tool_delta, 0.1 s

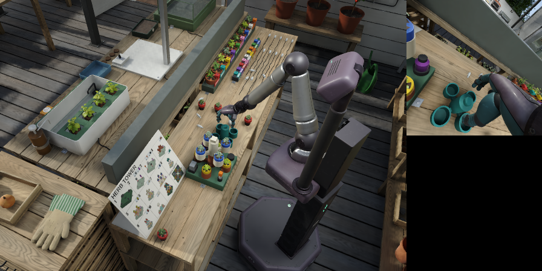R 159 1329 1251, 0 100 0, -83 1 56, 70, tips 15 5 125, 24 89 125, 6 89 125, -10 40 66, -22 39 59. Base. Camera 1461, 2 75 66, 100 -3 0

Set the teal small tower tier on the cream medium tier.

R500500503500500500499t500500500i500499500m500499500r500500500l500500500 B500500500
